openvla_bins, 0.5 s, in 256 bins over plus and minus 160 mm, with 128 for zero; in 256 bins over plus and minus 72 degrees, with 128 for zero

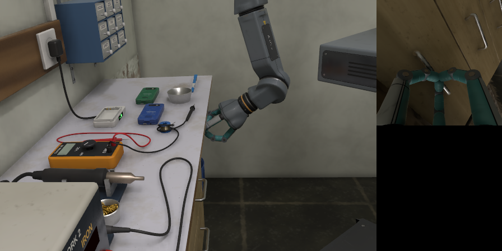R 47 24 1148, -75 53 39, 16 72 -68, 0, tips 0 -8 131, 7 3 132, -6 3 132. Camera 552, -7 -92 -39

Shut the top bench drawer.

158 125 114 128 128 128 20 128 118 129 138 133 129 117 134 129
